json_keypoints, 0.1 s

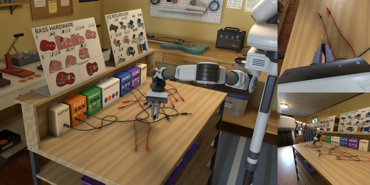R 602 276 925, -20 58 -79, 95 32 0, 12. Base. Camera 67 1454 1600, 44 -81 -39, -87 -49 3
{"arm": {"points": [626.2, 206.1, 1019.4, 587.1, 270.6, 924.6, 617.9, 280.9, 924.5]}, "base": [0.0, 0.0, 0.000]}

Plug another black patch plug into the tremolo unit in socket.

{"arm": {"points": [643.5, 216.2, 1026.1, 631.1, 289.8, 931.6, 651.5, 290.4, 931.6]}, "base": [0.0, 0.1, 0.000]}
